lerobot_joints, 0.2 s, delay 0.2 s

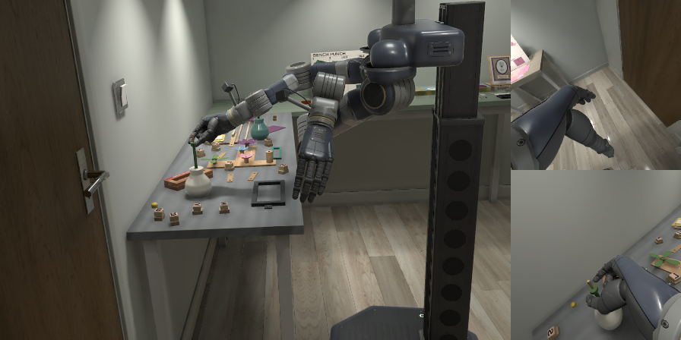R joints 22 83 -97 88 -160 65 -28, 657 -18 180, 59 56 -58, 69 -73 -1, 17, tips 15 25 124, 15 69 126, 6 45 71, -10 40 63, -21 39 56. L joints -39 63 69 143 -73 -89 7, 283 385 188, 30 -2 -96, 9 -99 5, 96, tips 15 12 123, 21 -106 124, 4 -106 125, -13 -107 122, -28 -104 102. Torso joints 523. Base. Camera 152 1458 589, 20 -93 -32, -98 -19 -6
{"right_j1.pos": 21.8, "right_j2.pos": 82.7, "right_j3.pos": -97.1, "right_j4.pos": 87.5, "right_j5.pos": -159.6, "right_j6.pos": 65.3, "right_j7.pos": -27.6, "right_grip.pos": 18, "right_thumb_x.pos": 15.0, "right_thumb_y.pos": 25.0, "right_thumb_z.pos": 124.3, "right_index_x.pos": 15.0, "right_index_y.pos": 69.2, "right_index_z.pos": 125.8, "right_middle_x.pos": 6.3, "right_middle_y.pos": 44.6, "right_middle_z.pos": 70.6, "right_ring_x.pos": -9.9, "right_ring_y.pos": 39.7, "right_ring_z.pos": 63.2, "right_little_x.pos": -21.5, "right_little_y.pos": 39.2, "right_little_z.pos": 56.0, "left_j1.pos": -38.7, "left_j2.pos": 63.3, "left_j3.pos": 69.3, "left_j4.pos": 143.2, "left_j5.pos": -73.0, "left_j6.pos": -88.6, "left_j7.pos": 6.8, "left_grip.pos": 100, "left_thumb_x.pos": 15.0, "left_thumb_y.pos": 12.0, "left_thumb_z.pos": 123.1, "left_index_x.pos": 21.1, "left_index_y.pos": -105.6, "left_index_z.pos": 124.2, "left_middle_x.pos": 4.0, "left_middle_y.pos": -106.2, "left_middle_z.pos": 125.3, "left_ring_x.pos": -12.6, "left_ring_y.pos": -106.9, "left_ring_z.pos": 121.5, "left_little_x.pos": -28.1, "left_little_y.pos": -104.4, "left_little_z.pos": 102.2, "t1.pos": 523.0, "forward.pos": 0.0, "left.pos": 0.0, "turn_left.pos": 0.0}

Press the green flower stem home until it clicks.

{"right_j1.pos": 21.9, "right_j2.pos": 84.0, "right_j3.pos": -96.1, "right_j4.pos": 88.4, "right_j5.pos": -158.0, "right_j6.pos": 66.2, "right_j7.pos": -28.6, "right_grip.pos": 18, "right_thumb_x.pos": 15.3, "right_thumb_y.pos": 24.7, "right_thumb_z.pos": 124.3, "right_index_x.pos": 15.5, "right_index_y.pos": 69.4, "right_index_z.pos": 125.7, "right_middle_x.pos": 6.3, "right_middle_y.pos": 44.5, "right_middle_z.pos": 74.0, "right_ring_x.pos": -10.0, "right_ring_y.pos": 39.8, "right_ring_z.pos": 66.0, "right_little_x.pos": -20.8, "right_little_y.pos": 39.0, "right_little_z.pos": 59.4, "left_j1.pos": -38.7, "left_j2.pos": 63.3, "left_j3.pos": 69.3, "left_j4.pos": 143.2, "left_j5.pos": -73.0, "left_j6.pos": -88.6, "left_j7.pos": 6.9, "left_grip.pos": 100, "left_thumb_x.pos": 15.0, "left_thumb_y.pos": 11.9, "left_thumb_z.pos": 123.1, "left_index_x.pos": 21.1, "left_index_y.pos": -105.6, "left_index_z.pos": 124.2, "left_middle_x.pos": 4.0, "left_middle_y.pos": -106.2, "left_middle_z.pos": 125.3, "left_ring_x.pos": -12.6, "left_ring_y.pos": -106.9, "left_ring_z.pos": 121.5, "left_little_x.pos": -28.1, "left_little_y.pos": -104.4, "left_little_z.pos": 102.2, "t1.pos": 523.0, "forward.pos": 0.0, "left.pos": 0.0, "turn_left.pos": 0.0}
